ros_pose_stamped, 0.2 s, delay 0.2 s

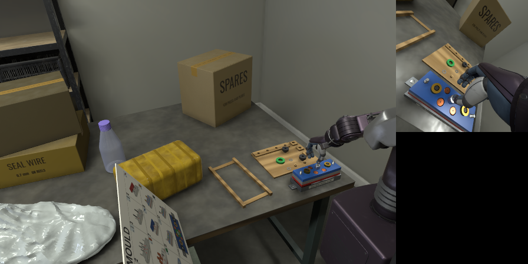R 479 -136 96, 1 1 -100, 99 16 1, 25, tips 13 21 104, 20 59 105, 5 59 105, -8 34 55, -18 33 50. Base. Camera -256 405 741, 84 -14 -52, -20 -98 -7
pose: {position: {x: 0.4789, y: -0.1357, z: 0.0963}, orientation: {x: 0.649, y: 0.761, z: 0.005, w: 0.002}}
gripper: {position: 0.0252}
thumb: {thumb_x: 0.0130, thumb_y: 0.0212, thumb_z: 0.1038}
index: {index_x: 0.0198, index_y: 0.0586, index_z: 0.1050}
middle: {middle_x: 0.0048, middle_y: 0.0595, middle_z: 0.1050}
ring: {ring_x: -0.0079, ring_y: 0.0339, ring_z: 0.0551}
little: {little_x: -0.0181, little_y: 0.0327, little_z: 0.0501}
base: {forward: 0.0000, left: 0.0000, turn_left: 0.000}

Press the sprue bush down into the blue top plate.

pose: {position: {x: 0.4672, y: -0.1434, z: 0.0901}, orientation: {x: 0.653, y: 0.757, z: -0.001, w: 0.001}}
gripper: {position: 0.0251}
thumb: {thumb_x: 0.0124, thumb_y: 0.0203, thumb_z: 0.1044}
index: {index_x: 0.0197, index_y: 0.0579, index_z: 0.1049}
middle: {middle_x: 0.0048, middle_y: 0.0584, middle_z: 0.1047}
ring: {ring_x: -0.0089, ring_y: 0.0339, ring_z: 0.0551}
little: {little_x: -0.0171, little_y: 0.0327, little_z: 0.0501}
base: {forward: 0.0001, left: 0.0000, turn_left: 0.000}
